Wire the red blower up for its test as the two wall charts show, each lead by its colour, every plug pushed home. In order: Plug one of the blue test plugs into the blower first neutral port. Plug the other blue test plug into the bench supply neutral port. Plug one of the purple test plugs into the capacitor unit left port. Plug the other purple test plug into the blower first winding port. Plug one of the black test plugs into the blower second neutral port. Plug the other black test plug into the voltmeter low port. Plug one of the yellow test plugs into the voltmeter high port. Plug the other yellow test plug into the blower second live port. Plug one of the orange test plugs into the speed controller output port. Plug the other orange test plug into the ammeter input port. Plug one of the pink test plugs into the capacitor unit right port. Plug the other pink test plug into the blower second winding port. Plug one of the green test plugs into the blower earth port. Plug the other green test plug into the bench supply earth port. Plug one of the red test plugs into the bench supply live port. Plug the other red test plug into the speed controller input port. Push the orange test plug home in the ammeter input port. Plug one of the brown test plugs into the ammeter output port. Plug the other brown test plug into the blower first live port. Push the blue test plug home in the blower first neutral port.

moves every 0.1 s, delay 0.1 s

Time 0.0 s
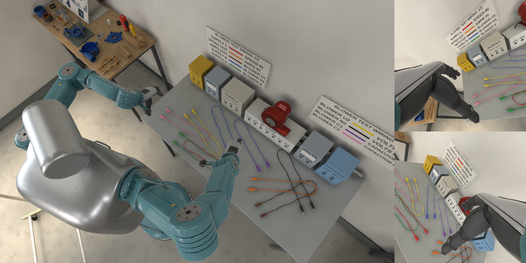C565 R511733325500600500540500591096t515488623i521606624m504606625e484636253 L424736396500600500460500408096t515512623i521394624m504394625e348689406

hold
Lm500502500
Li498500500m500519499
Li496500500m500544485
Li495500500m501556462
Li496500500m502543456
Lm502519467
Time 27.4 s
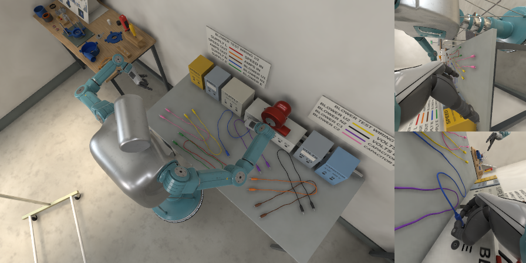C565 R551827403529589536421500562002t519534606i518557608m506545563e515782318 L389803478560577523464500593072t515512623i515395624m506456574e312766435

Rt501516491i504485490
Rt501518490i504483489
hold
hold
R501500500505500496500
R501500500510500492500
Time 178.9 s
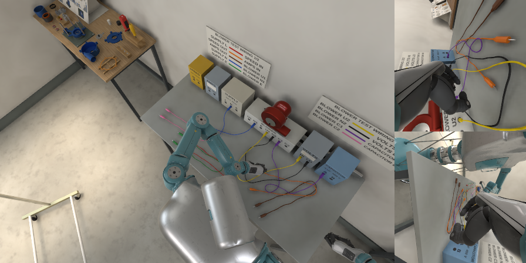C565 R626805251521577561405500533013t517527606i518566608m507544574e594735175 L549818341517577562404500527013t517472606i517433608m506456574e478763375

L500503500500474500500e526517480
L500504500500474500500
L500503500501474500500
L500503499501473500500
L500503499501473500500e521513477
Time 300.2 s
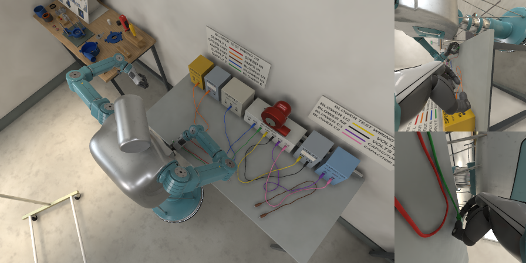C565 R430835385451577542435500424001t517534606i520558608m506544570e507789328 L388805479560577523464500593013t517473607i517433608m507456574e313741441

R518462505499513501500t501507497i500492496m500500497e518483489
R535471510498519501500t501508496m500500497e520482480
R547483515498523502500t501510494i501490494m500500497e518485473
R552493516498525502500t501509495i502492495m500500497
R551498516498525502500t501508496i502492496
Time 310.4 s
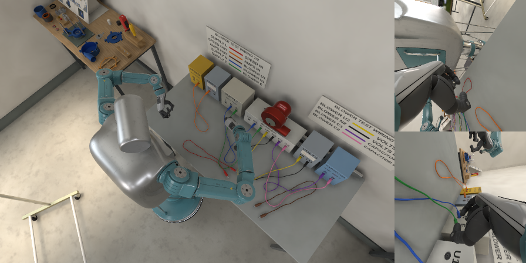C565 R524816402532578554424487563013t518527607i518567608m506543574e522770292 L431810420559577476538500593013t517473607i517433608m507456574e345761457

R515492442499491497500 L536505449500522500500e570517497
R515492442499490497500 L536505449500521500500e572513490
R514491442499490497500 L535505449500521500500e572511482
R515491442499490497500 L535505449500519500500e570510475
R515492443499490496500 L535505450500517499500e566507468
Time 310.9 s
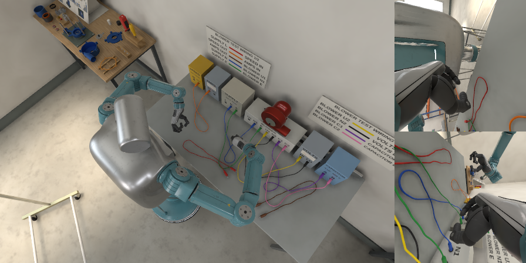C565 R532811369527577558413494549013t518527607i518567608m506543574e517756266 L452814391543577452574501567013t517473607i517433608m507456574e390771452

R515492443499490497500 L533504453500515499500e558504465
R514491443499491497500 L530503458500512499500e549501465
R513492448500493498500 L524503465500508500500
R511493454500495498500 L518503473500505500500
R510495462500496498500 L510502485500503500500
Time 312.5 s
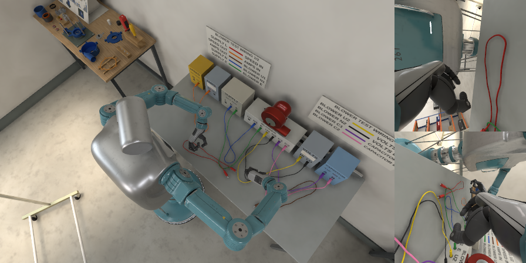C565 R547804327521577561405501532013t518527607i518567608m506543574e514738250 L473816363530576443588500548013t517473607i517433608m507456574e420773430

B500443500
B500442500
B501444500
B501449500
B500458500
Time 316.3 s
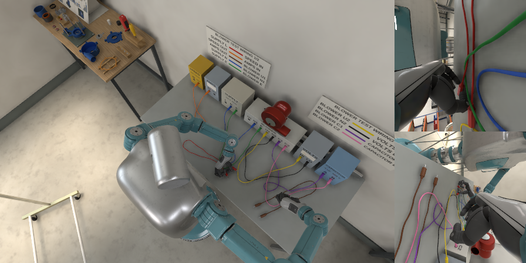C565 R580805296521576561405500532013t518527607i518567608m506543574e546738219 L506839332530576443589500546012t517472606i517434607m507456574e453782392

Li500505500
Li500505500
Lt500498500i500505500
Lt501498500i501505500
Lt501497500i501505500
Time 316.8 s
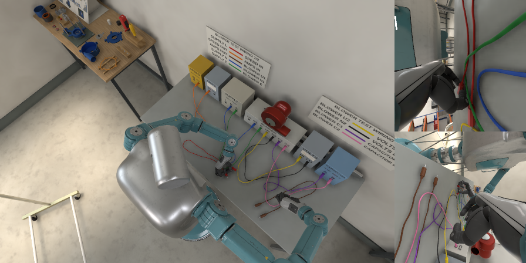C565 R580805296521576561405500532013t518527607i518567608m506543574e546738219 L506839332530576443589500546005t517468607i518440608m507456574e453782392

Lt501499499i500502499
Lt501492496i501508496m500500498
Lt502486492i503513492m500500497
Lt502484491i503515491
Lt502483490i503516490m500500497
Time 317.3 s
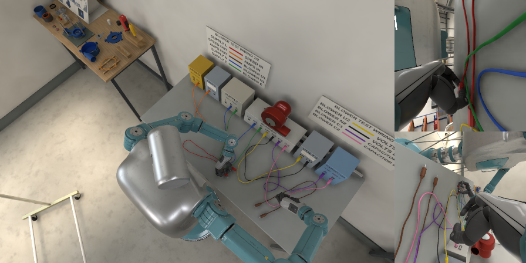C565 R580805296521576561405500532013t518527607i518567608m506543574e546738219 L506839332530576443589500546002t517466606i518442607m507456573e453782392

Lm500500497
Li503517490m500500497
Lm500500497
hold
Lm500500497
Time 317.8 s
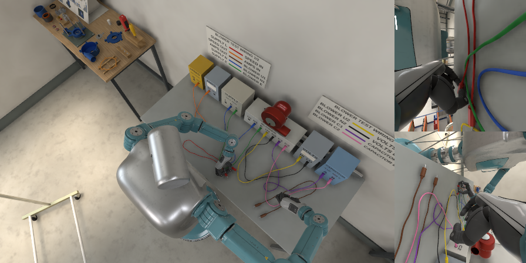C565 R580805296521576561405500532013t518527607i518567608m506543574e546738219 L506839332530576443589500546002t517466606i519442608m507456568e453782392

L500500501
L500490501m500500497
L500477501500499500500
L500463504500494500500t502487493i503513492m500499498
L498459512500488501500t501491496i501509495m500499498
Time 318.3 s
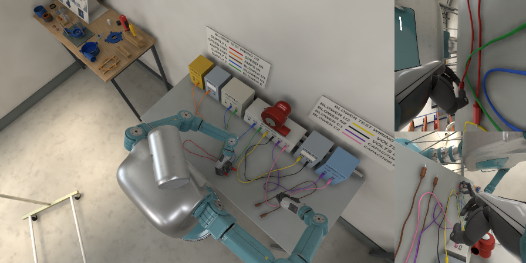C565 R580805296521577561405500532013t518527607i518567608m506543574e546738219 L506835332530576443588500547002t517466606i519442608m507456564e452781394

L496465530500482502500t501492496i502509495e473486538
L494477546499477502500t501490495i502511494e462488541
L494487554498474502500t502488493i503512492
L493493554498474502500t501490495i502511494
L494496551498474502500t501493496i501508495
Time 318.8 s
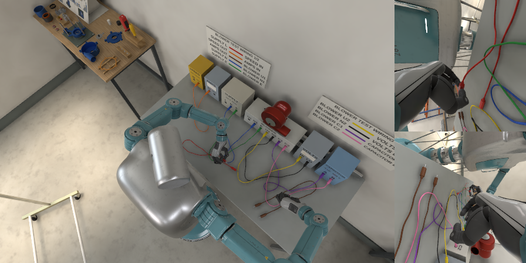C565 R580805296521576561405500532013t518527607i518567608m506543574e546738219 L504819350546577456567502574002t518466607i519442608m507455562e436775412

L494496549498473502500
L494497547498473502500e457493517
L494498546498473502500
L495500546498473502500
L495501546497473501500
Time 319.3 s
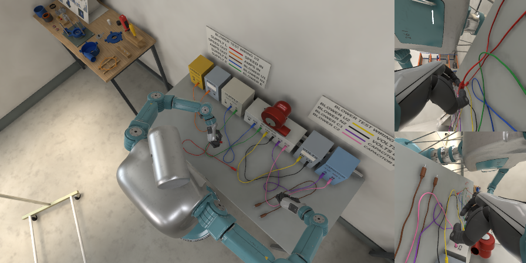C565 R580805296521576561405500532013t518527607i518567608m506543574e546738219 L501817377559578480524507597003t518466607i518442608m507455562e412772421

L494502546498473501500
L494502547498473501500
L494503548498473500500e472491503
L494503551497473500500
L495504554497473500500
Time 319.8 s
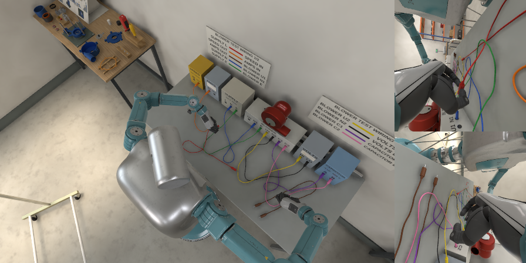C565 R580805296521576561405500532013t518527607i518567608m506543574e546738219 L497818402561579506475511596003t518467607i518442608m507455562e395769423

L498506554498474500500
L508511551499477500500
L517515545499481499500t500490495i502510494
L522516535499486499500t500488494i502511493e522508499
L522513526500492500500t501487493i503513492
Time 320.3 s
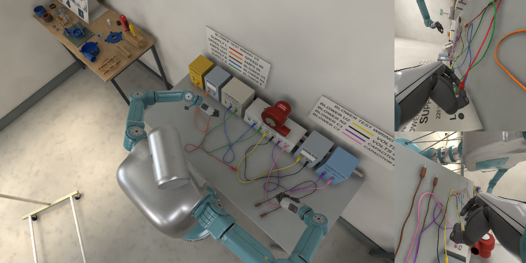C565 R580805296521576561405500532013t518527607i518567608m506543574e546738219 L498823430554579528437516576003t518467607i518442608m507455562e391770422

L519508518500496500500t501485492i503514491
L515504513t501483491i503516490
Lt501485491i503515490
Lt501489494i502511493
L500500500t500493496i500508495
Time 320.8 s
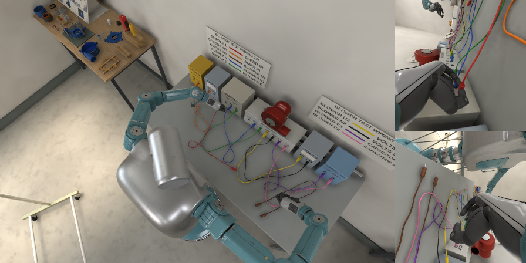C565 R580805296521577561405500532013t518527607i518567608m506543574e546738219 L506827440552579532431516571002t518466607i520443608m507455562e401773422

hold
hold
hold
L502500500502498499500
L504499500502495499500
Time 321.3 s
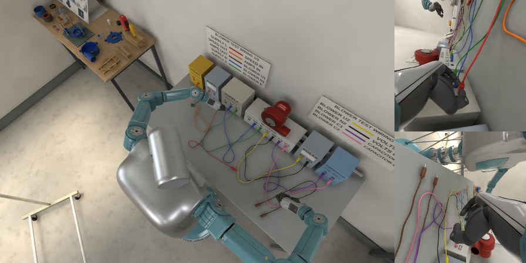C565 R580805296521577561405500532013t518527607i518567608m506543574e546738219 L506827440552579532431516571003t518466607i518442608m507455562e401773422

L506499503501496499500
L507499506
L507500507
L505500506501501500500
L503499505501501499500t500491496i502509495
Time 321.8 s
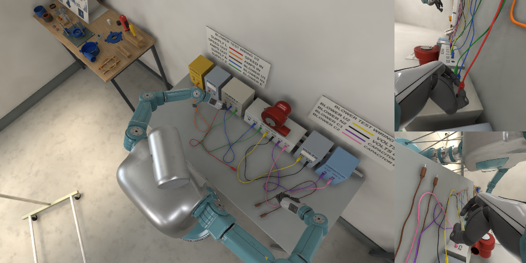C565 R580805296521577561405500532013t518527607i518567608m506543574e546738219 L509827442551578536429516568003t518466607i518442608m507455562e403773422

Lt500490495i502511494
Lt501488494i503512493
Lt501486493i503514492
Lt501485491i502515490
Lt501483490i498514490
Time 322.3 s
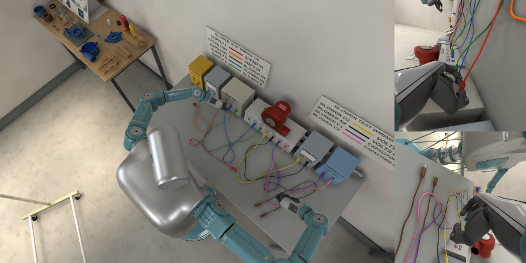C565 R580805296521576561405500532013t518527607i518567608m506543574e546738219 L509827443552578536429516569002t518466606i522444608m507455562e404774421

L502499501500500500500i502516489
L501499502
hold
hold
L502499505501502500500
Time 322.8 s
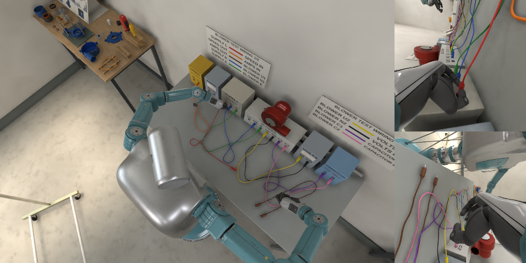C565 R580805296521576561405500532013t518527607i518567608m506543574e546738219 L510827443552578535429516569003t517466607i518443608m507455562e405774421

L505498509501505500500
L507497511501504499500
L508498511501502499500
L508498511
hold
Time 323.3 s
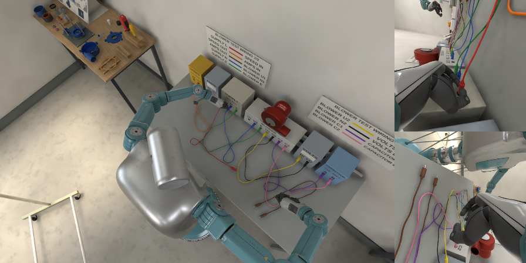C565 R579805296521576561405500532013t518527607i518567608m506543574e546738219 L511826444554577533434515573002t520466606i518443608m507455562e408775420

hold
hold
L501499503500500500500t499488494i502511494
L499500499t500497499i501503499
L499500498t500501500i500499500
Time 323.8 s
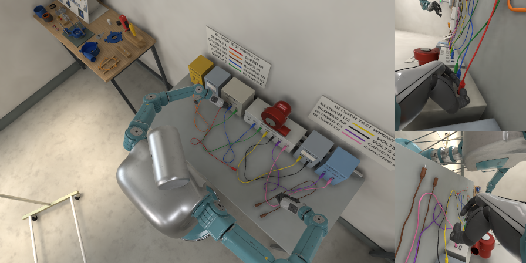C565 R580805296521576561405500532013t518527607i518567608m506543574e546738219 L511827444554578532434515574003t521467606i518443607m507455562e409775420

Lt500502500i500498500
Lt500503501
L500499499t500503501i499498500
L495493497t499506500i499493500m500501503
L490486493500501500500t497506499i499493500m500501506e484488507
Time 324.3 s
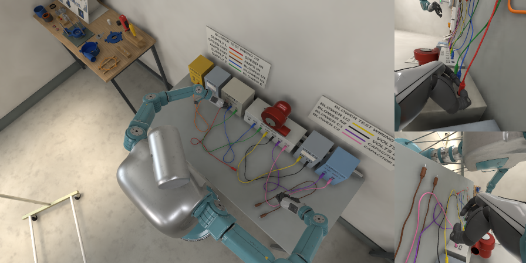C565 R580805296521577561405500532013t518527607i518567608m506543574e546738219 L511826444554578532434515574007t521470607i518440608m507455562e408775421

L487481483500502500500t497503499
L488481470500504500500t498499499m500500506
L495487455501510501500t499498500i500499500m499500506
L502494445501516501500
L506499440502522501500m500500504
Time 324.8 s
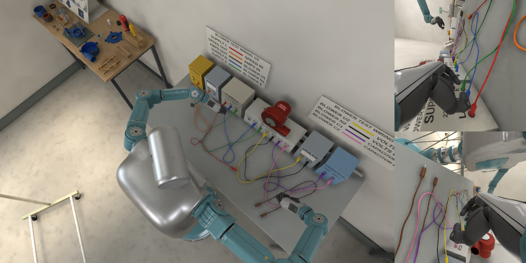C565 R579805296521576561405500532013t518527607i518567608m506543574e546738219 L507818428557578528442514580013t518473606i517434608m506456572e399769423

L507500439502525501500m500500502e518504498
L507500441503527500500e523503497
L506500443503528500500
L506501445503528500500
L506501446502528500500
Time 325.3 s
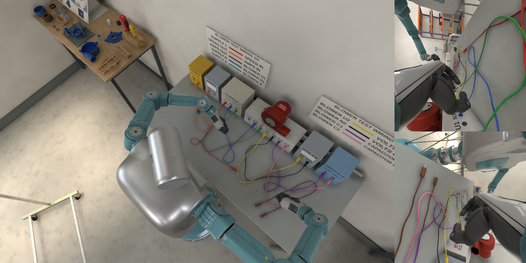C565 R580805296521577561405500532013t518527607i518567608m506543574e546738219 L512818396563577503484509598013t517473606i517433608m506456574e409771422

L507500446502528500500
L507500446503528499500e540501487
L506500444503528499500e542500484
L506501442502527499500e543501479
L506504442502524499500e541503475
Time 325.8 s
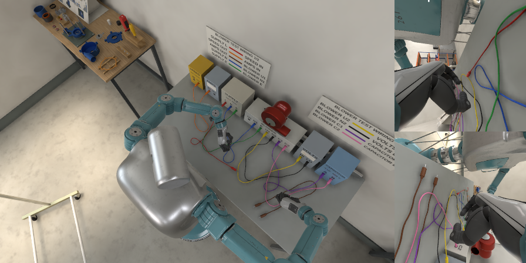C565 R580805296521577561405500532013t518527607i518567608m506543574e546738219 L516819366559577475535504594013t517473606i517433608m506456574e428773416

L506508447502521498500e537504473
L504515457501516499500
L502520467501512499500
L501520477
L501516485500502500500
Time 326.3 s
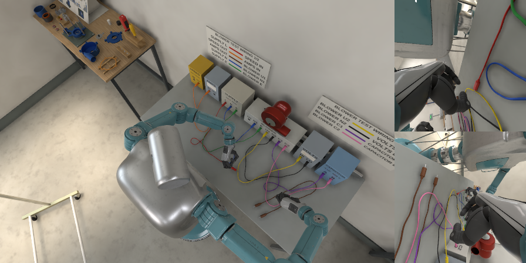C565 R580805296521577561405500532013t518527607i518567608m506543574e546738219 L519825343550577460562500579013t517473606i517433608m506456574e446776404

L500509493500501500500
hold
hold
hold
hold
L501508499500497500500
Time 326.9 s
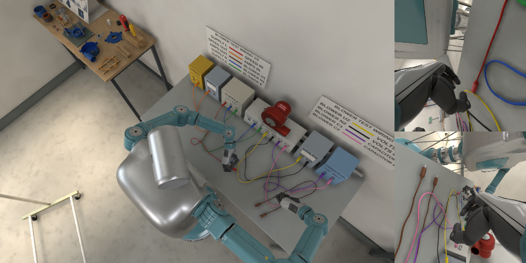C565 R580805296521577561405500532013t518527607i518567608m506543574e546738219 L519829340550577460563500578013t517473606i517433608m506456574e448779401

L502517499500495500500
L501522499500496500500
L501520499500497499500
L500516499
L500512500500499500500
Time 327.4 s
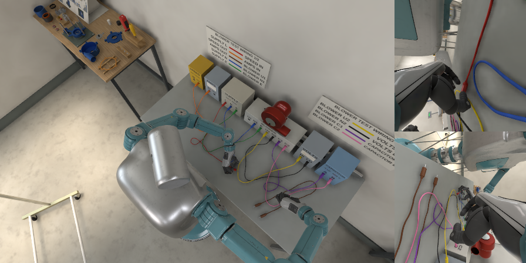C565 R580805296521577561405500532013t518527607i518567608m506543574e546738219 L519838339553576463558500581013t517473606i517433608m506456574e446784398

L500506501
hold
L500502501
hold
hold
Lt501495500i501505500
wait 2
Li500505500
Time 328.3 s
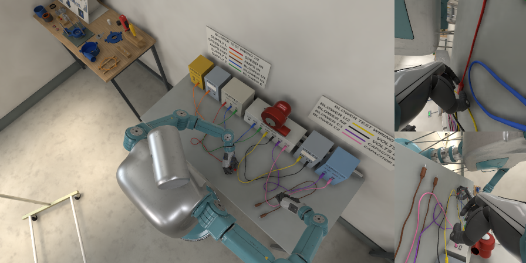C565 R580805296521576561405500532013t518527607i518567608m506543574e546738219 L519839339553576463558500582008t517470606i518436607m506456574e446784397

hold
Lt500499500i500504500
Lt500498501i500504501
Lt500497501i500504501
Lt500501500i500500501
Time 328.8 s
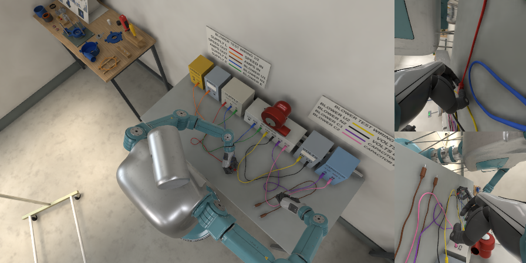C565 R580805296521576561405500532013t518527607i518567608m506543574e546738219 L519839339553576462558500582003t517467606i518441608m506456574e446784397

Lt501495497i501505497m500500499
Lt502489493i502511493m500500497
Lt502484491i503516490
L500498501i503515491m500500497e501496504
L500489501t502484491i503516491m500500497
